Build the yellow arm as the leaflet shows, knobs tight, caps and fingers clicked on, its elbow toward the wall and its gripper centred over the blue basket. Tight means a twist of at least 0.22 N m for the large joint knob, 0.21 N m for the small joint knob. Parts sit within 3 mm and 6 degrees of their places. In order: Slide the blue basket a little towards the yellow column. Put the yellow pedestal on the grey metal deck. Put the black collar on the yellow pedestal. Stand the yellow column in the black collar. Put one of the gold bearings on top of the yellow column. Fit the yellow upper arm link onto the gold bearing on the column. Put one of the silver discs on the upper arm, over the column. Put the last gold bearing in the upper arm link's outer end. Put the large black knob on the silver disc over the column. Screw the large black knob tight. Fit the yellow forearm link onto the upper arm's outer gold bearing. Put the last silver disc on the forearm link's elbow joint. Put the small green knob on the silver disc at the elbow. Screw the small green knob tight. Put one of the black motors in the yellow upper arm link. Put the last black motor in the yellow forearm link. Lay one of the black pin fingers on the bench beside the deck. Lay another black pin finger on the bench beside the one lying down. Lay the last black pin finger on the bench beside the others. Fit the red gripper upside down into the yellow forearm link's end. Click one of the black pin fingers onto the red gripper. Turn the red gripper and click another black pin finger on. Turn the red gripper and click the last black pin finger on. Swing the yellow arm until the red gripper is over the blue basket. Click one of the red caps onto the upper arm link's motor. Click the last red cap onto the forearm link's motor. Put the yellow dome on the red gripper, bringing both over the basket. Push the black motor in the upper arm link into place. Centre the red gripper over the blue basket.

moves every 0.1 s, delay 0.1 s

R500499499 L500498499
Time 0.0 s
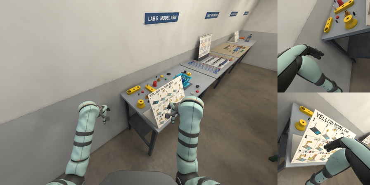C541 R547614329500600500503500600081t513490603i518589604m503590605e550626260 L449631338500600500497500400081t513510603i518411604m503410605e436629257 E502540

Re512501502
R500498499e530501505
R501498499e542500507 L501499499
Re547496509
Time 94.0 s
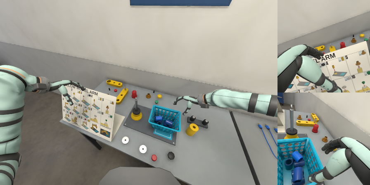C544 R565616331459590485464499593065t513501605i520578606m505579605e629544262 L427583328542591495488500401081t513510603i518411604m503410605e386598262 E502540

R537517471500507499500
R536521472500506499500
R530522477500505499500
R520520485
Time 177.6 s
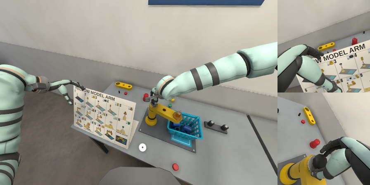C544 R523603336500600498480502598045t513511605i520568606m505569606e588520296 L427582328542591495488500401081t513510603i518411604m503410605e386598262 E502540

R501498498500454501500
R501498498500460501500
R500498500500463501500e510510498
R500498501501462501500e517535502
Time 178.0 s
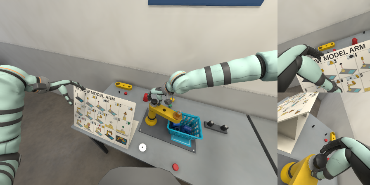C544 R524603336502600499423502564045t513511605i520568606m505569606e598523292 L427583328542591495488500401081t513510603i518411604m503410605e386598262 E502540

R501499500500460501500
R502498499499469502500t500505500i500494500m500494500
R501497498499486502500t500511500i500489500m500488500
Rt500505499i499498499m500497499
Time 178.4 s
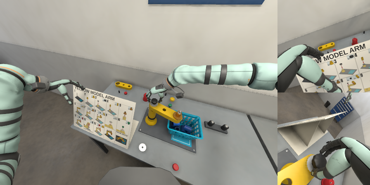C544 R524602336501600500402501522042t513512605i520567606m505567606e603536292 L427582328542591495488500401081t513510603i518411604m503410605e386597261 E502540

Rt501516496i499493498m500493497
R500499498500501500500t503527491i498488496m499488495
R500499499500502500500t504534487i498484495m499484494
R499498499500504500500i498485496
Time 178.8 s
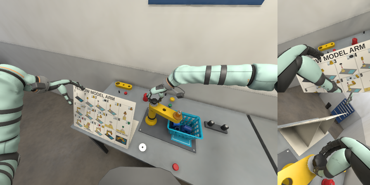C544 R524602335501600499402501520029t512519604i520560605m505561604e604537293 L427582328542591495488500401081t513510603i518411604m503410605e386597262 E502540

R499498499500508500500i499485496
R499498499501511500500
R499498499501512500500m500485495
R500498499500510501500
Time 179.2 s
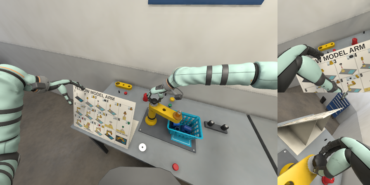C544 R524602335501600500405501532028t511519604i520559605m505560604e603534292 L427582328542591495488500401081t513510603i518411604m503410605e386597262 E502540

hold
Rt505531488i498486496
Rt505530489i498487497m500486495
Rt505529489
R499498499500507500500t505528490i498488497m500487495
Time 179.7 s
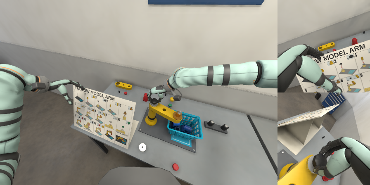C544 R524602335500600499408500538028t511519604i521559605m505560605e603532291 L427582328542591495488500401081t513510603i518411604m503410605e386597262 E502540

R499499499500519499500m499487496
R499499499500527499500t504527491m499488496
R499499499500530500500
R499499499500530500500t504526491i498489497
